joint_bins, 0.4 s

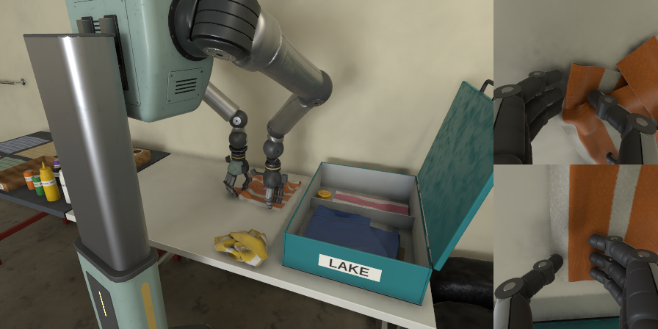R joints 66 10 -117 66 -51 -10 134, 495 -72 18, 2 1 -100, 97 25 2, 31, tips 0 -25 144, 23 24 147, 0 24 147, -23 24 146. L joints 69 11 -124 67 -49 -6 -51, 493 101 17, -1 1 -100, 93 -36 -1, 30, tips 0 24 144, 23 -24 146, 0 -24 146, -23 -24 146. Torso joints 922. Base. Camera -384 -642 648, 72 57 -41, 62 -79 -1

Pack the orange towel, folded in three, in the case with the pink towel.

128 128 128 128 128 128 128 42 128 131 128 128 122 128 128 121 128 128 123 127 128 128 128 128 128 128 128 41 128 123 128 128 134 128 128 134 128 128 134 128 128 128 128 128
